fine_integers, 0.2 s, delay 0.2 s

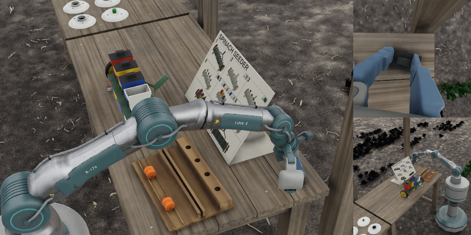R 780 -354 31, 30 -23 -93, -63 -78 -1, 44. Base. Camera -187 -939 1196, 48 59 -64, 75 -66 -5
77961,-35373,3109,27982,-9914,5508,4353,0,0,0

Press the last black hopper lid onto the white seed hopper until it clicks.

78050,-35189,2752,27984,-9907,5497,353,0,-6,-1
